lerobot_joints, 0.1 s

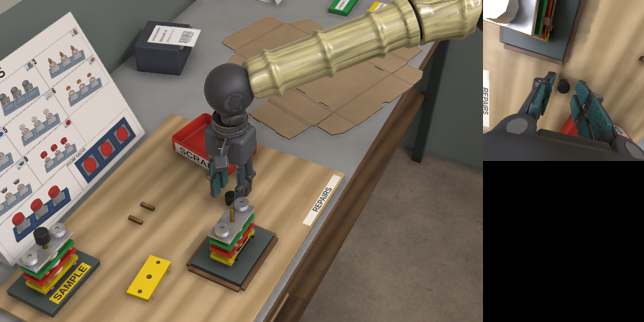R joints 118 26 63 97 -66 -75 -48, 754 -27 853, 0 1 -100, 94 33 0, 38. Torso joints 436. Camera 46 577 1774, 55 -49 -68, -67 -74 -1
{"j1.pos": 118.0, "j2.pos": 26.4, "j3.pos": 63.4, "j4.pos": 97.2, "j5.pos": -66.1, "j6.pos": -74.5, "j7.pos": -47.6, "grip.pos": 34, "t1.pos": 436.0}

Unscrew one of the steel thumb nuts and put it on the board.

{"j1.pos": 120.4, "j2.pos": 26.5, "j3.pos": 65.1, "j4.pos": 96.2, "j5.pos": -63.7, "j6.pos": -77.6, "j7.pos": -48.3, "grip.pos": 32, "t1.pos": 436.0}
